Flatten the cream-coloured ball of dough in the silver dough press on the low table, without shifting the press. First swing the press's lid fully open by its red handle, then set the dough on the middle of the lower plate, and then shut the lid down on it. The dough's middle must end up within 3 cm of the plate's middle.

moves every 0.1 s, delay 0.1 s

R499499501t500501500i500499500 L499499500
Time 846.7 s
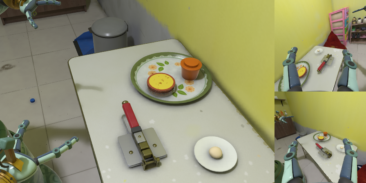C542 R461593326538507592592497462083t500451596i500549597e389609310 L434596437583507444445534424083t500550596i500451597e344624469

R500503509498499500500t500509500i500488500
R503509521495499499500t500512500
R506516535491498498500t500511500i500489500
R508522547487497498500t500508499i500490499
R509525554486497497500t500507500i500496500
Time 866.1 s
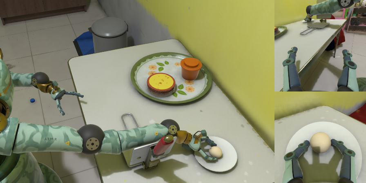C542 R563693389588544484482500402037t500475597i500523597e464664378 L438689439580519443440516422083t500550596i500451597e345693483

Rt500506500i500494500
Rt500506499i500495499
R497497499i500494499
R494491500
R491484500i500495499
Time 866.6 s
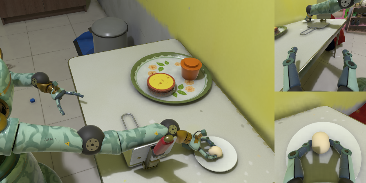C542 R562691390588544484482500402026t500482597i500518597e464666377 L438689439580519443440516422083t500550596i500451597e345693483

R488477500t500503499
R488475500e498507486
R492484500t500503499i500496499
R496494500
hold
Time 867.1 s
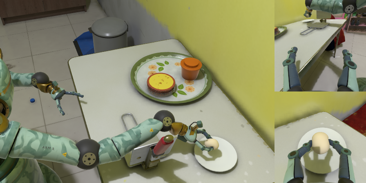C542 R558683390588544484482500402024t500483596i500517597e462671370 L438689439580519443440516422083t500550596i500451597e345693483

hold
hold
hold
R499498499
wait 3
R491494508500499501500
R482488517499497503500
R474483525499495506500
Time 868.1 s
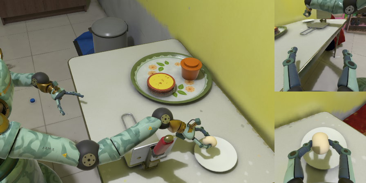C542 R555681393588545485483500401023t500483596i500516597e462671370 L438689439580519443440516422083t500550596i500451597e345693483

R467481530500493508500
R459482528500491510500i500497499e496507499
R453485522499490511500e496508494
R449490510499488513500
R447496498500487515500
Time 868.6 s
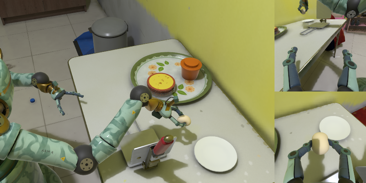C542 R534673407580560498500497400022t500483596i500516596e460676369 L438689439580519443440516422083t500550596i500451597e345693483

R449501490500487515500
R453506486499488513500
R460512484499490511500e488513478
R468516483500492509500
R478519485500495506500
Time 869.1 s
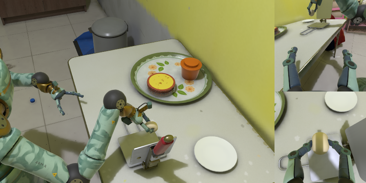C542 R507678400560578514524499403022t500483596i500516596e452686356 L438689439580519443440516422083t500550596i500451597e345693483

R487521488500497504500
R494519493
R497516497
R499513499
R500511499500500500500
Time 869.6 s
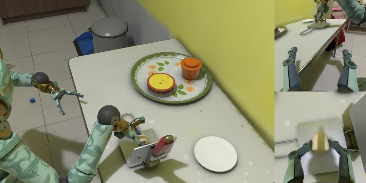C542 R503687397557581516527500404021t500483596i500516596e446690352 L438689439580519443440516422083t500550596i500451597e345693483

R499506500t500498500i500502500
R499501500t500491501i500509501
Rt500486500i500514500
Rt500488500i500513500
hold
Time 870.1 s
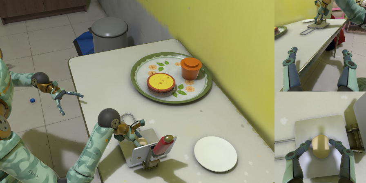C542 R503690397557581516527500404040t500473597i500524597e445692351 L438689439580519443440516422083t500550596i500451597e345693483

hold
hold
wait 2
R497485499t500499500i500501500
R495471498499499501500
R496462497492492503500i500501500e524473499
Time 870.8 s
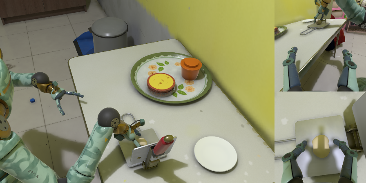C542 R502685396557581516527500404051t500469596i500531597e448689352 L438689439580519443440516422083t500550596i500451597e345693483

R498458497485485505500e532457491
R499462496482481506500e531450490
R501467497480479507500e526445488
R502470497479479508500e521442489
R502472496479479508500e515443493
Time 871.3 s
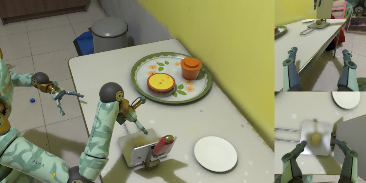C542 R502667395545589507553479418052t500468596i500531597e461668347 L438689439580519443440516422083t500550596i500451597e345693483

R503473495479479507500e509448497
R503473494480479507500e505450501
R503473493480479508500e502452504
R504474491479479508500e499457505
R506475488479479507500e497460506
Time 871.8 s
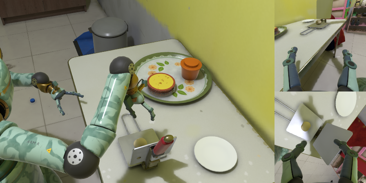C542 R503653391533593485584464458052t500468596i500531597e465639346 L438689439580519443440516422083t500550596i500451597e345693483

R507476483479479507500e494465505
R509478475479479507500e493473500
R511481469480480507500e492478496
R510485472485484506500e493484495
R507490480490489504500e495491496
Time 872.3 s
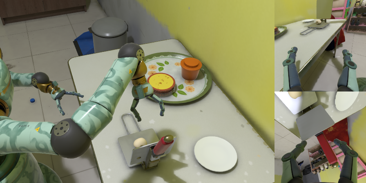C542 R508641379530587461595471508052t500468596i500531597e462621346 L438689439580519443440516422083t500550596i500451597e345693483

R503495489494495502500e497494499
Re499498501
hold
hold
hold
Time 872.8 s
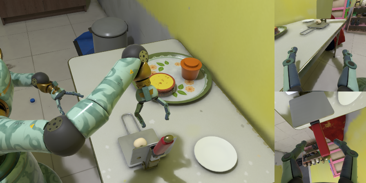C542 R510638374531584455595476520052t500468596i500531597e460618344 L438689439580519443440516422083t500550596i500451597e345693483

hold
hold
R499500500
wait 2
R499499500
hold
R501500495
R504502487e497500493
R506504481e494496490
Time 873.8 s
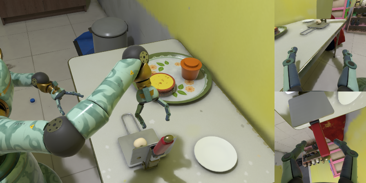C542 R511639372531584455595476520052t500468596i500531597e460618344 L438689439580519443440516422083t500550596i500451597e345693483

R506504480e494495491
R506503481e496500492
R506501483e498502494
R505501485
R503500487
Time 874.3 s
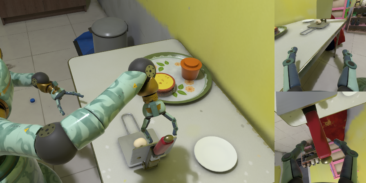C542 R515641362531584455595476520052t500468596i500531597e457617339 L438689439580519443440516422083t500550596i500451597e345693483

R502500491t500505500i500495500
R501500496
Ri500495500
R499499499t500503500i500495500
Rt500504500i500495500
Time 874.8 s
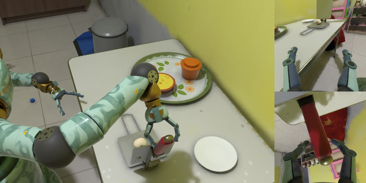C542 R516641359531584455595476520042t500473596i500526597e456618337 L438689439580519443440516422083t500550596i500451597e345692483

Rt500504500i500495500
Rt500505500i500495500
Rt500505500i500495500
Rt500505500i500495500
Rt500505500i500500501
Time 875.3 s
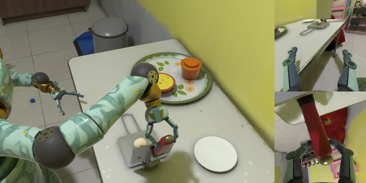C542 R516641359531584455595476520031t500479596i500521597e456618337 L438689439580519443440516422083t500550596i500451597e345692483

Rt500504499i500493499
Rt500513496i500480493
Rt500520492i500469485
Rt500522491i500468483
Rt500523490i500468483
R497497505500499499500
R494494513501498498500t500522490
R490491524501496498500
R486490533501495498500
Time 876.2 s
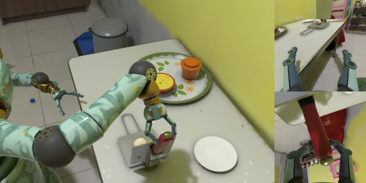C542 R515640363533584457594475522026t500482596i500519597e457617338 L438689439580519443440516422083t500550596i500451597e345692483

R484492538501494498500e503491516
R483495542501493499500e504491520
R483499543501493499500e505493522
R483504543501493500500e504492524
R483508543501493501500e503491526
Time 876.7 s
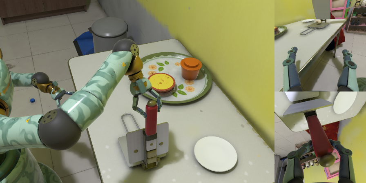C542 R507637383539584462590473533026t500482596i500519597e458613346 L438689439580519443440516422083t500550596i500451597e345693483

R484513542500493501500e504496526
R485517540500493501500e506502527
R485521538500493502500e507506527
R486525535500494503500e507509527
R487528533499494503500e507512528
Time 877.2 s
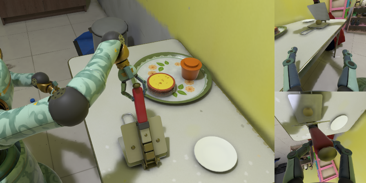C542 R498647408541585467586476546026t500482596i500519597e461612364 L438689439580519443440516422083t500550596i500451597e345693483

R489530529499494503500e506513526
R491529524499495504500
R492527518499496504500
R494524514499497503500t500521491i500467482
R495520511499498502500
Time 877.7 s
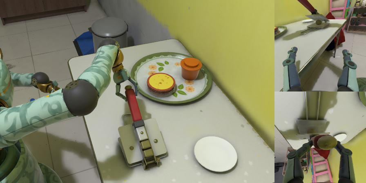C542 R493663422538587468583484554026t500482596i500519597e464620375 L438689439580519443440516422083t500550596i500451597e345693483

R496517508499498502500
R497516506499498502500
R497515506500498502500
R498515505500498501500
R498514504499498501500
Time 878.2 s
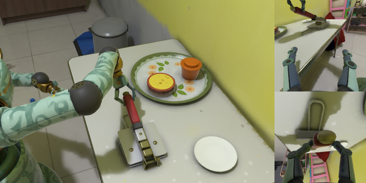C542 R491673427535588467582488556026t500482596i500519597e465625380 L438689439580519443440516422083t500550596i500451597e345693483

R498513503499499502500
R499513502
R499512502500499501500e500505507
R499512502499498501500
R499512501
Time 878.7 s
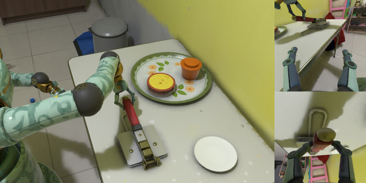C542 R491679428534588466582491557026t500482596i500519597e465627382 L438689439580519443440516422083t500550596i500451597e345693483

R499512501500499502500
R499510501
hold
hold
hold
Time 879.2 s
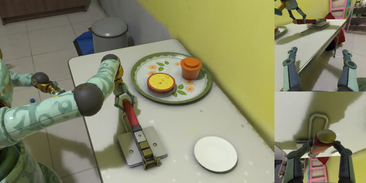C542 R490683429533588465581493558026t500482595i500519597e465629384 L438689439580519443440516422083t500550596i500451597e345693483

hold
hold
hold
hold
R500499499
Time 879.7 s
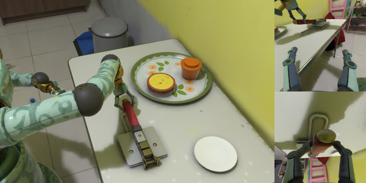C542 R490683429533588465581493558026t500482595i500519597e465629384 L438689439580519443440516422083t500550596i500451597e345693483

R500491497501500499500
R500489497501500498500
R500494498
Rt500511497i500482494
Rt500501500i500500501
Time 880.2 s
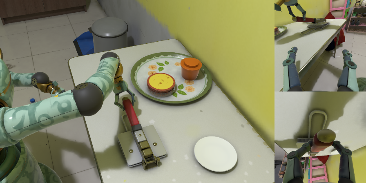C542 R491680428534588466581491558026t500482596i500519597e465628382 L438689439580519443440516422083t500550596i500451597e345693483

Rt500498500i500502500
Rt500496500i500504500
Rt500493500i500506499
Rt500493500i500506499
Rt500496500i500504499
hold
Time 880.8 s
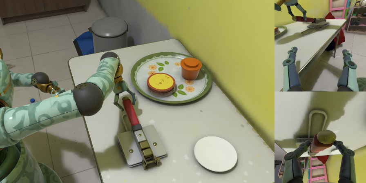C542 R491680428534588466581491558041t500474596i500526597e465628382 L438689439580519443440516422083t500550596i500451597e345693483

hold
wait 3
R500499498
hold
hold
hold
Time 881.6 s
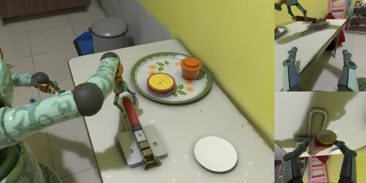C542 R491680428534588466581491558043t500473596i500527596e465627382 L438689439580519443440516422083t500550596i500451597e345693483

R494487504t500488501i500511501
R489473509
R486463513t500490500i500510500
R486459513
R487463511e490482511
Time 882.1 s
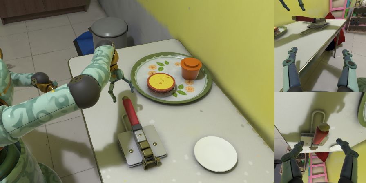C542 R486667433534588466581491558064t500462597i500537597e463623384 L438689439580519443440516422083t500550596i500451597e345693483

R490472507e490482510
R495485503e493488506
R499495500e498497503
hold
hold
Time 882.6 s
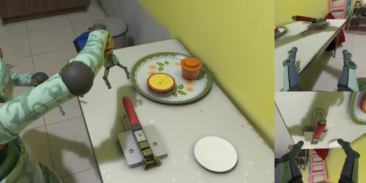C542 R483657436534588466581491558066t500462596i500538597e459615388 L438689439580519443440516422083t500550596i500451597e345692483

hold
hold
R499499499
hold
hold
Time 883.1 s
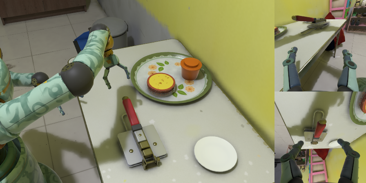C542 R483657436534588466581491558066t500462596i500538597e459615388 L438689439580519443440516422083t500550596i500451597e345692483

hold
hold
hold
hold
hold
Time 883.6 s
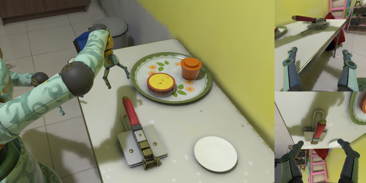C542 R483657436534588466581491558066t500462596i500538597e459615388 L438689439580519443440516422083t500550596i500451597e345692483

done
